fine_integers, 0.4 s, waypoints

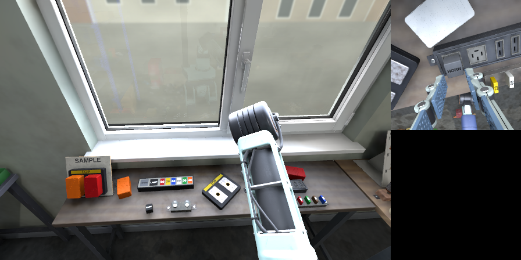R 568 -31 93, -23 -6 -97, 26 -96 0, 34. Base. Camera 5 154 776, 78 17 -60, 22 -98 0
56845,-3131,9277,30649,4131,-3640,3428,0,0,0

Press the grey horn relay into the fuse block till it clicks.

56846,-3132,9290,30651,4132,-3631,125,-8,-4,0
